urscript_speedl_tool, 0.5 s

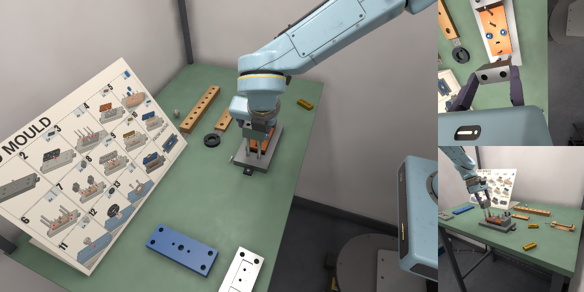R 86 434 478, 13 94 31, 92 0 -40, 56. Camera 570, -5 71 70, 100 6 0

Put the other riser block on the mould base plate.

speedl(in_tool([-0.004, 0.001, 0.013, 0.00, 0.00, 0.00]), a=5)
rq_move(92)
